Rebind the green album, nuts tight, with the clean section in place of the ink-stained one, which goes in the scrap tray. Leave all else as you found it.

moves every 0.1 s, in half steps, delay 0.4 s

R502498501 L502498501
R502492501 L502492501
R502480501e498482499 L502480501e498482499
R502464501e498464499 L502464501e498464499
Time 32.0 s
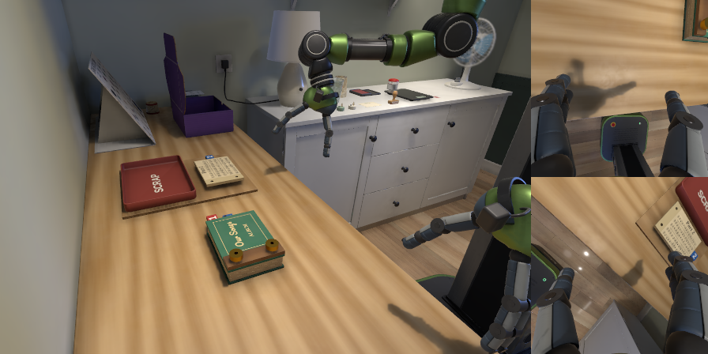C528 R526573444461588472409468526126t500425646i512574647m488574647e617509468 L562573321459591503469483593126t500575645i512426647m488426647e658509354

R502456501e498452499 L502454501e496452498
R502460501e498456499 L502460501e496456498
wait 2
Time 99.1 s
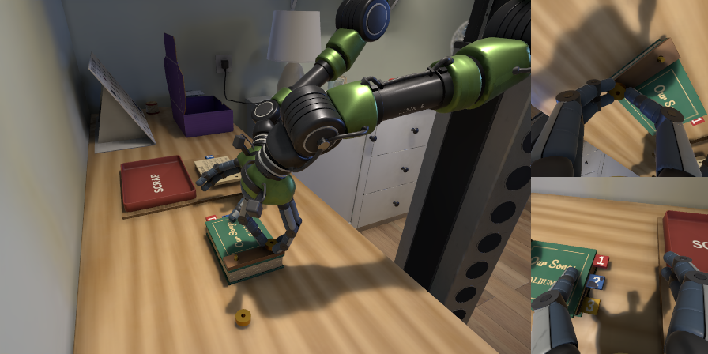C528 R476589395431556454440491579120t500431646i512568647m488568647e561501468 L505587358507600498405507530012t500515644i512486646m488486646e597503370

hold
L500496500500506500500t500492497i500507498m500506498
L500494500500518500500t500501500i500501500m500501500
L502494501501554498500t500502500i500499500m500498500
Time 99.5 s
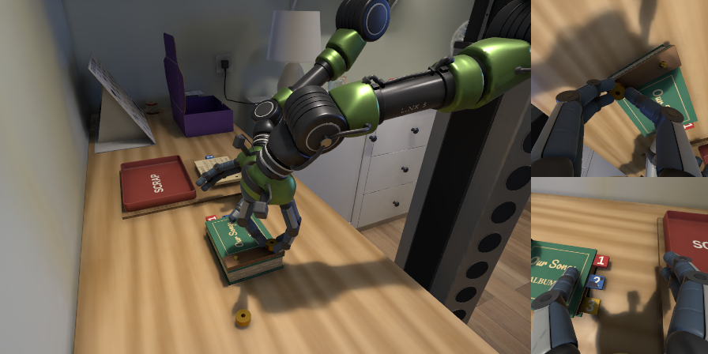C528 R476589395431556454440491579119t500431646i512568647m488568647e561501468 L505587358506600499403506523012t500515644i512485646m488486646e598503370

L501494503498592499500t500502500i500497500m500497500
L503496504500622500500t500503500i500496500m500496500
Rt500503500 L503498504500638500500t500505500i500494500m500494500
L503500504502644501500t500506500m500494500
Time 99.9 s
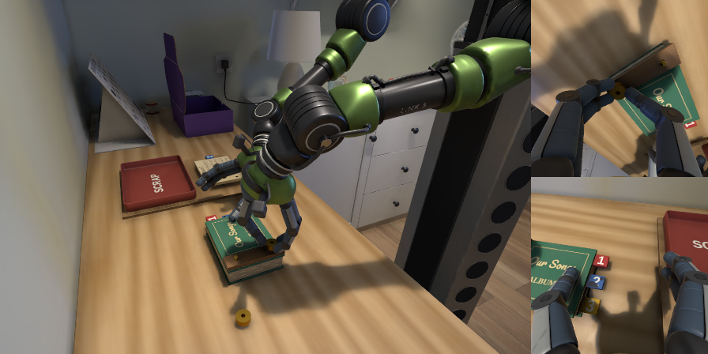C528 R476589395431556454440491579119t500431646i512568647m488568647e561501468 L505587358506600498404507528014t500516644i512485647m488485646e598503370

L501498503502646501500t500504501
Rt500503501 L502498501503646499500i500498500
L504498502501646498500
L504500500501644498500
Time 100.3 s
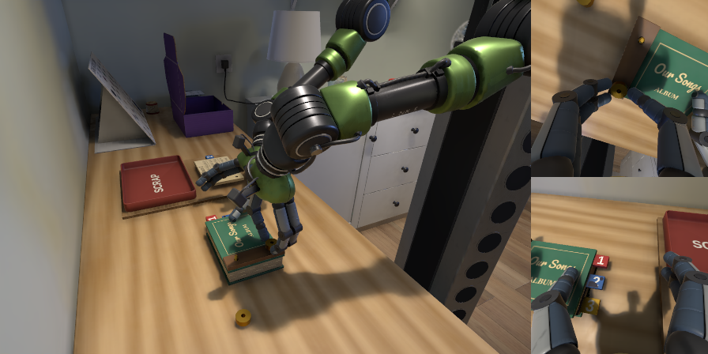C528 R476589395431556454440491580120t500431645i512568647m488568647e561501468 L505586358505600494442508581023t500521645i512480647m488481646e593503369

Rt500503502 L504500500501644498500m500500501
L503498499501644498500
L503498499501644498500
L503498499501644498500
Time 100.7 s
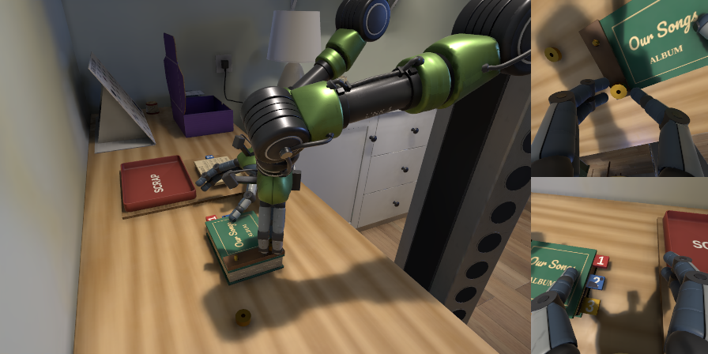C528 R476589395431556454440491580120t500431645i512568647m488568647e561501468 L505586358498600492520508598029t500524646i512477647m488477646e583502366

L503500499501644498500
L503500499499646497500
L502500496499646497500
L500498496498646499500
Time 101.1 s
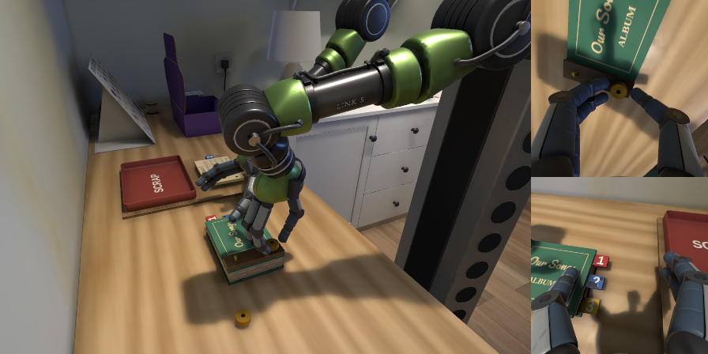C528 R476589395431556454440491579120t500431645i512568647m488568647e561501468 L506586358493600496585508552030t500524646i512477647m488477647e575500365

L500498496498646499500
L501498498498646499500
L499500497498644499500
L499500497498644499500
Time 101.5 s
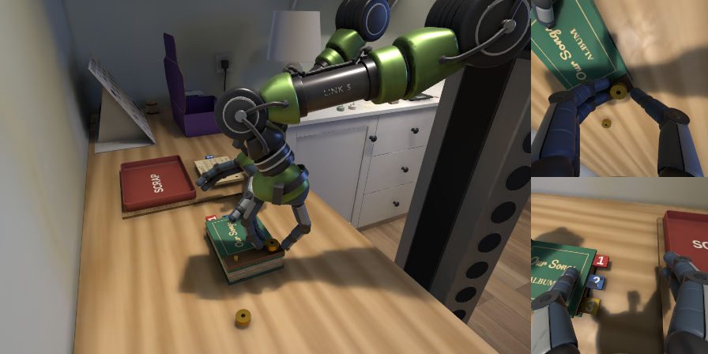C528 R476589395431556454440491579120t500431646i512568647m488568647e561501468 L506586357493600502596507474030t500524646i512477647m488477647e573500368

L499500497498644499500
L498500499498646499500
L498500499499646502500
L497500501499646502500
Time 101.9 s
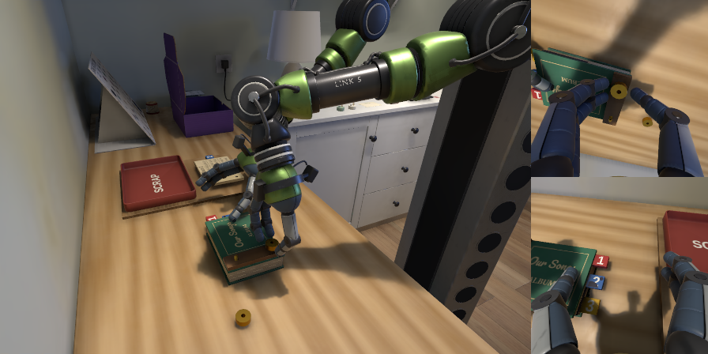C528 R476589395431556454440491580120t500431646i512568647m488568647e561501468 L505586357496600507547508412030t500524646i512477647m488477647e580501370

L499500502499642502500
L497500501499620502500
L498502499498592504500
L496502498498558504500
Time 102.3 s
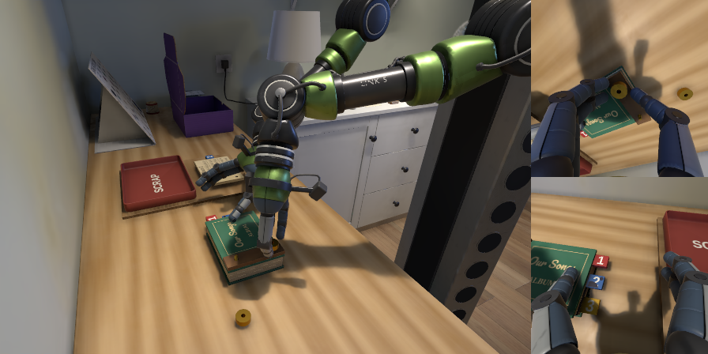C528 R476589395431556454440491580120t500431646i512568647m488568647e561501468 L505586357503600507467508406030t500524646i512477647m488477647e590503370

hold
hold
Rt500504501
hold
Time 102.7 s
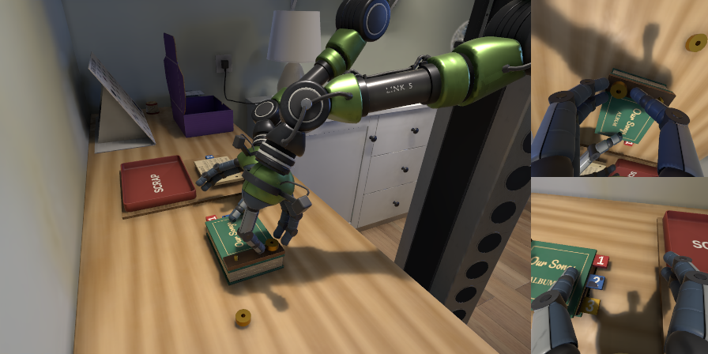C528 R476589395431556454440491580120t500431646i512568647m488568647e561501468 L505587357506600504417507445030t500524646i512477647m488477647e597503370

hold
L501502498501498498500t500492500i500508500m500506500
L501502498501494498500t500489500i500511500
Lt500495500i500505500m500506500
L500502500501490498500t500495500i500506500m500506500
L500500500500480500500t500498499i500502499m500502499
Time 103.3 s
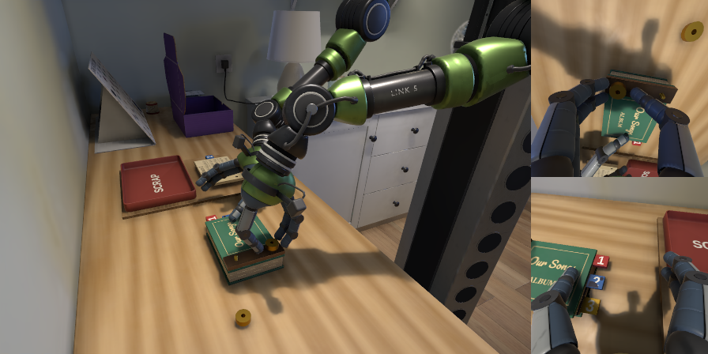C528 R476589395431556454440491579119t500431645i512568647m488568647e561501468 L505587357505600503412506452030t500524646i512477647m488477647e598503370

L500500500500462500500t500491497i500507498m500506498
Rt500503501 L503500499500428500500t500484493i500512495m500511495
L503500499500396500500t500480490i500516493m500514494
L503500499500372500500t500481491i500515494
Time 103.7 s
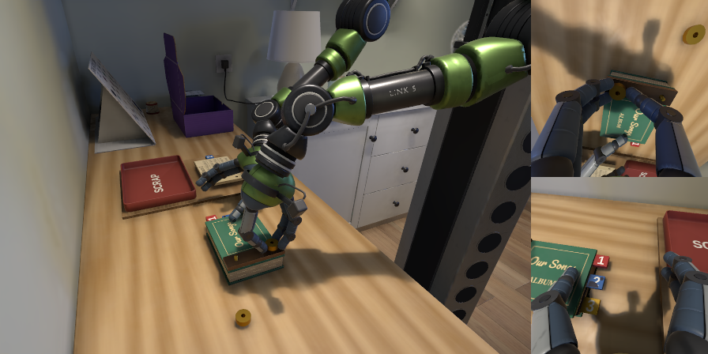C528 R476589395431556454440491579119t500431645i512568647m488568647e561501468 L505587357506600504414507450016t500517646i512484647m488483647e598503370

L504500500500362500500t500481491
L504498500500358500500
Rt500503502 L504498500498358499500
L504498502498356499500
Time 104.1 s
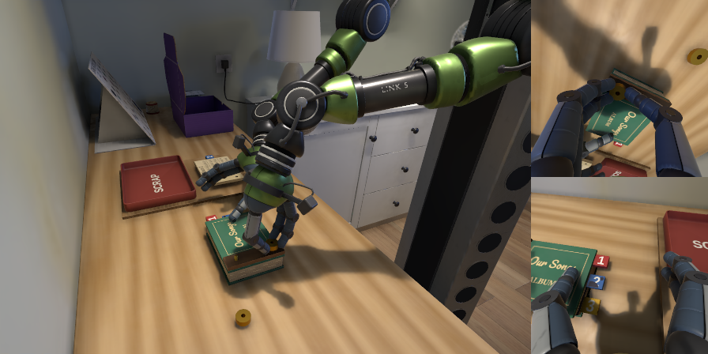C528 R476589395431556454440491579119t500431645i512568647m488568647e561501468 L505587357505600506435508425012t500515645i512486646m488485646e595503370

L504498502499356497500
L503498504501356498500
Rt500503501 L503498504501358498500
L503498504501358498500
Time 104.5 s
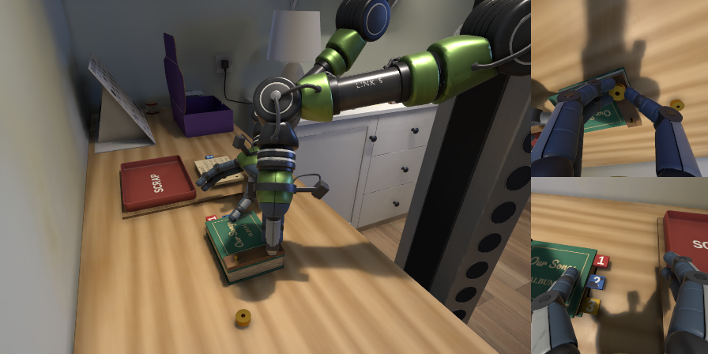C528 R476589395431556454440491579119t500431645i512568647m488568647e561501468 L505587357498600508507508401012t500514645i512486646m488485646e586502370

L500498504501358498500
Rt500503500 L500498504501358498500
L498498504503358499500
L498498504503358499500
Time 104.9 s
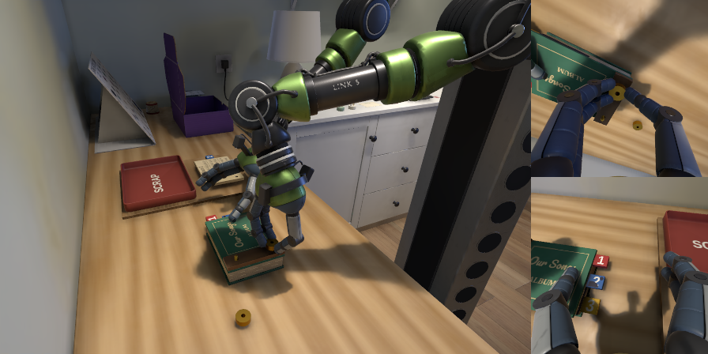C528 R476589395431556454440491579119t500431646i512568647m488568647e561501468 L506587357493600504576508436012t500514645i512486646m488485646e577501369

Rt500503501 L498498504503356499500
L496498503503356499500
L497498501502356501500
L497498501502356501500
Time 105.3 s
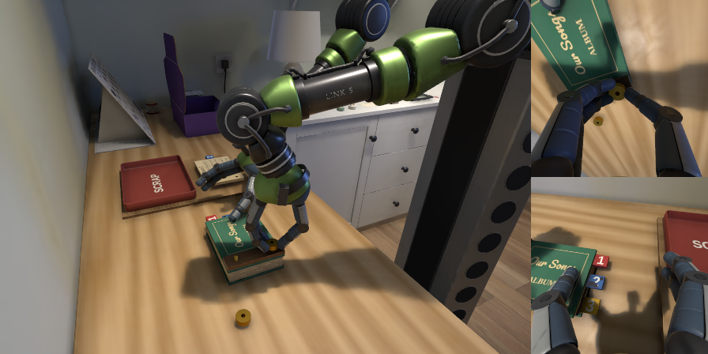C528 R476589395431556454440491580120t500431645i512568647m488568647e561501468 L506587358492600498599508510012t500514645i512486646m488485646e573500367

L496498500502356501500
L496498500502356501500
Rt500504502 L496498498501356503500
L496498498501356503500
